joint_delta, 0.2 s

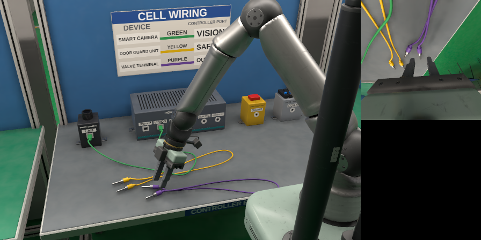R joints -31 38 17 117 40 19 -104, 322 410 860, -14 40 -91, -94 -34 0, 32. Torso joints 540. Base. Camera -516 529 1558, 85 -19 -49, -23 -97 -1

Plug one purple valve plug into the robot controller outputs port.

R503521508494501484494495 B500500500
